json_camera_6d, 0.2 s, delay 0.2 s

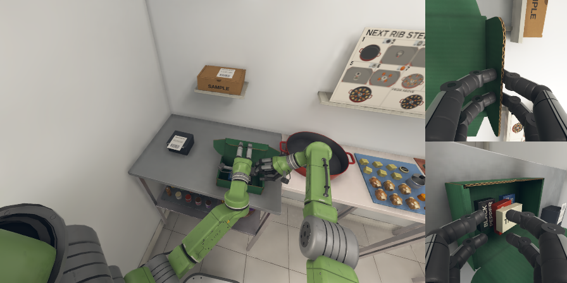R 217 145 769, -65 40 65, -73 -58 -37, 26, tips 19 -21 147, 18 21 147, -18 21 147, -18 -21 147. L 139 22 716, 23 -72 65, -1 -67 -74, 0, tips 18 7 147, 18 -6 145, -18 -6 146, -18 8 146. Base. Camera 751, 0 -69 -72
{"right": {"position": [0.217, 0.145, 0.769], "rotation": [-0.227, 0.711, -0.665, -0.727, -0.578, -0.370], "gripper": 0.026, "thumb": [0.019, -0.021, 0.147], "index": [0.018, 0.021, 0.147], "middle": [-0.018, 0.021, 0.147], "ring": [-0.018, -0.021, 0.147]}, "left": {"position": [0.139, 0.022, 0.716], "rotation": [-0.972, -0.169, 0.162, -0.006, -0.671, -0.741], "gripper": 0.000, "thumb": [0.018, 0.007, 0.147], "index": [0.018, -0.006, 0.145], "middle": [-0.018, -0.006, 0.146], "ring": [-0.018, 0.008, 0.146]}, "base": [0.000, 0.000, 0.000]}

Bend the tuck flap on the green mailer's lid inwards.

{"right": {"position": [0.217, 0.151, 0.772], "rotation": [-0.228, 0.700, -0.677, -0.723, -0.587, -0.364], "gripper": 0.026, "thumb": [0.019, -0.021, 0.147], "index": [0.018, 0.021, 0.147], "middle": [-0.018, 0.022, 0.147], "ring": [-0.018, -0.041, 0.150]}, "left": {"position": [0.139, 0.024, 0.721], "rotation": [-0.973, -0.169, 0.161, -0.014, -0.645, -0.764], "gripper": 0.000, "thumb": [0.018, -0.011, 0.138], "index": [0.018, 0.014, 0.135], "middle": [-0.018, 0.016, 0.135], "ring": [-0.018, -0.015, 0.133]}, "base": [0.000, 0.000, 0.000]}
